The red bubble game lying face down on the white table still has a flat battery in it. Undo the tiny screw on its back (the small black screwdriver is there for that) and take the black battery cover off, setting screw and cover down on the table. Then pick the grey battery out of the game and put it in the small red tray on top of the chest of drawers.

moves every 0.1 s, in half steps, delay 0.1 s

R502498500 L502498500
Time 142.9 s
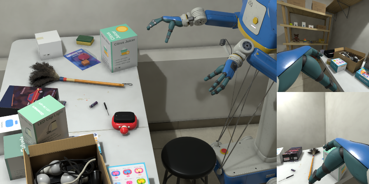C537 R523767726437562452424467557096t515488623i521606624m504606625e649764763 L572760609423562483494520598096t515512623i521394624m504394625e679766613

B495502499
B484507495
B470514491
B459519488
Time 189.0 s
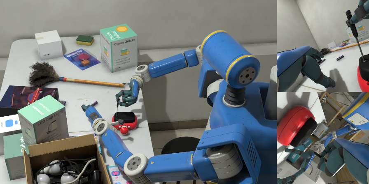C537 R474806637413508451549500413000t517537606i519553608m507544563e581771684 L446828635485576564560558445085t515503624i521403625m504403625e502790518

R498502502500460500500
R498502502502460500500t503513494m500501499
R498502500502460500500
R496502500502460500500
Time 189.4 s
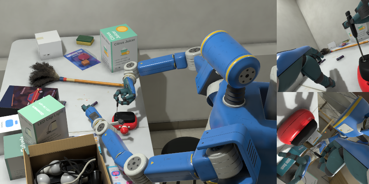C537 R474806637430508429571500430000t517537606i519554608m507545563e568775681 L446828635485576564560558445085t515503624i521403625m504403625e502790518

R496502500500460500500
R496502500500460498500
R496502500500462498500
R496502498502474500500
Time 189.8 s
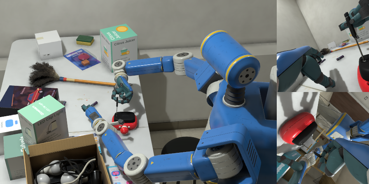C537 R474806637452508413588500452000t517537606i519554608m507545562e553778676 L446828635485576564560558445085t515503624i521403625m504403625e502790518

hold
hold
hold
hold
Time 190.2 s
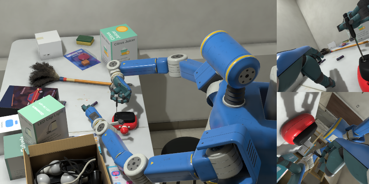C537 R474806637459508409591501459000t517537606i519554608m507545562e546779673 L446827635485576564560558445085t515503624i521403625m504403625e502790518

R502500496
R502496496
hold
R502494498
hold
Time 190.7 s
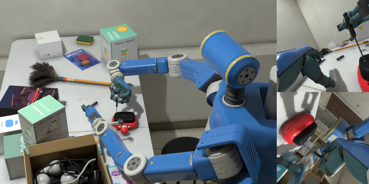C537 R474805637459508409591501459000t517537606i519553608m507545562e547779673 L446828635486576564560558445085t515503624i521403625m504403625e502790518

hold
hold
R502490498t503510496i502488491
R502486498t503507497i502490492
R502486498500506500500t502506498i501492493
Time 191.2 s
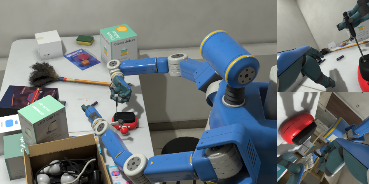C537 R474805637459508409591501459000t518537606i519553608m507545562e547779673 L446828636486576564560558445085t515503624i521403625m504403625e502790518

R504488496500514500500t501505499i501493495
R506492494500534500500t500504499i501494496
R506494494500552500500i501495496
R508496494500572498500
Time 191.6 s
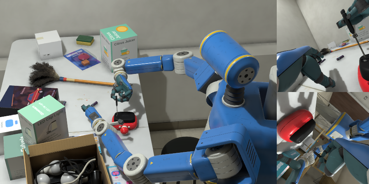C537 R474803637445508417584500445000t518536607i519554608m507545562e554777677 L446828635486576564560558445085t515503624i521403625m504403625e502790518

R508494492502586498500t500504499i501496497m500500501
R508494488502592500500m500499501
R507496486502596500500t500503498m500499502
R505498486502594498500
